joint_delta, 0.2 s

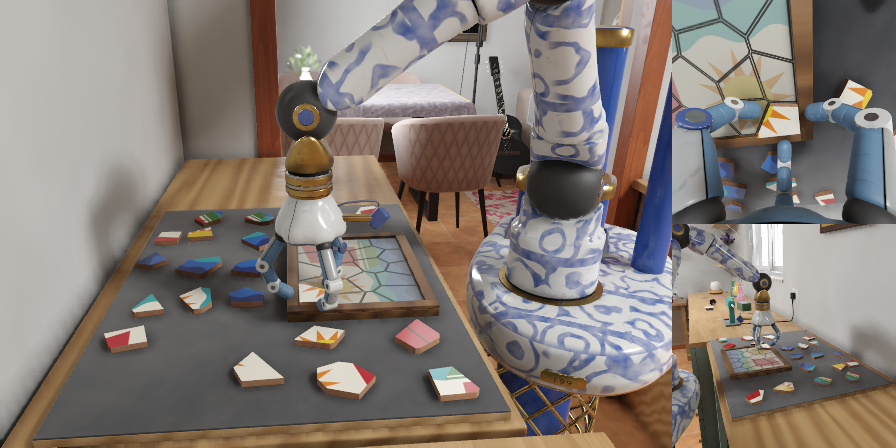R joints 8 23 -47 112 20 54 -55, 336 -295 33, -1 1 -100, 98 -18 -1, 52, tips 0 -36 138, 29 17 136, -29 17 136. Torso joints 469. Base. Camera 941 0 407, -85 -37 -37, -39 92 0

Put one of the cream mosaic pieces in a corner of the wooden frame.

R501502501499501500500506t500500500i504502502m495502503
